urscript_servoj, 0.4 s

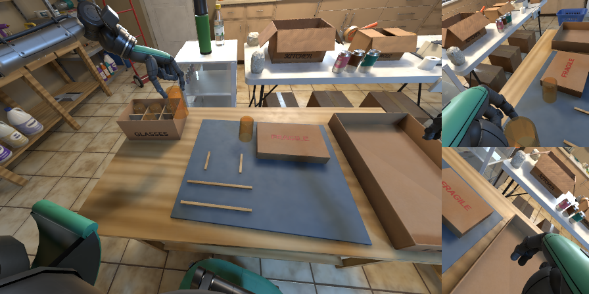R joints 107 85 -89 113 90 -61 8, 502 -326 205, 0 0 -100, 93 37 0, 60, tips 15 9 124, 23 84 125, 7 85 125, -10 40 66, -21 39 60. L joints 117 77 -101 89 126 -66 -13, 521 328 232, -20 -36 -91, -88 47 1, 30, tips 15 -15 125, 15 -74 125, 6 -45 62, -10 -43 56, -22 -42 50. Torso joints 210. Base. Head 20 40. Camera 151 29 475, 60 26 -75, 34 -94 -6
servoj([1.8722, 1.4831, -1.5498, 1.9795, 1.5653, -1.0701, 0.1358]) # right
rq_move(96) # right
set_thumb([0.015, 0.009, 0.124]) # right
set_index([0.023, 0.084, 0.125]) # right
set_middle([0.007, 0.085, 0.125]) # right
set_ring([-0.010, 0.040, 0.066]) # right
set_little([-0.021, 0.039, 0.060]) # right
servoj([2.0485, 1.3446, -1.7698, 1.5590, 2.1933, -1.1557, -0.2254]) # left
rq_move(176) # left
set_thumb([0.015, -0.015, 0.125]) # left
set_index([0.015, -0.074, 0.125]) # left
set_middle([0.006, -0.045, 0.062]) # left
set_ring([-0.010, -0.043, 0.056]) # left
set_little([-0.022, -0.042, 0.050]) # left
set_torso([0.210])
set_base([0.000, 0.000, 0.0000])
set_head([0.3476, 0.6983])

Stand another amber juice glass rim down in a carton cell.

servoj([1.8744, 1.4844, -1.5478, 1.9802, 1.5670, -1.0727, 0.1350]) # right
rq_move(95) # right
set_middle([0.007, 0.084, 0.125]) # right
set_ring([-0.010, 0.040, 0.067]) # right
servoj([2.0382, 1.2609, -1.8284, 1.2017, 2.3083, -1.2783, -0.4918]) # left
rq_move(218) # left
set_thumb([0.016, -0.026, 0.123]) # left
set_index([0.017, -0.063, 0.124]) # left
set_little([-0.021, -0.041, 0.051]) # left
set_base([0.000, 0.000, -0.0004])
